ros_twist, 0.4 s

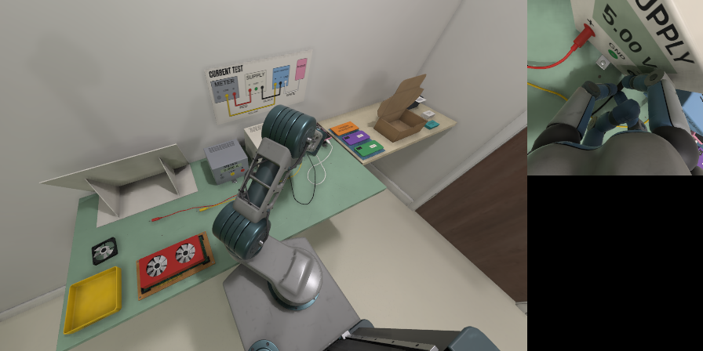R 518 -254 51, 47 -2 -88, -4 -100 0, 0, tips 0 -8 159, 29 0 157, 0 11 158, 24 0 99. Base. Head -28 51. Camera 7 128 736, 55 -29 -78, -46 -89 0

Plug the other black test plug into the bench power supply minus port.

twist: {linear: {x: 0.007, y: 0.001, z: 0.000}, angular: {x: 0.00, y: 0.00, z: 0.00}}
gripper: {position: 0.000}
thumb: {thumb_x: 0.000, thumb_y: -0.038, thumb_z: 0.010}
index: {index_x: 0.011, index_y: 0.000, index_z: 0.005}
middle: {middle_x: 0.000, middle_y: 0.012, middle_z: 0.006}
ring: {ring_x: 0.000, ring_y: 0.000, ring_z: 0.000}
cmd_vel: {linear: {x: 0.000, y: 0.000}, angular: {z: 0.000}}
head: {pan: 0.00, tilt: 0.00}
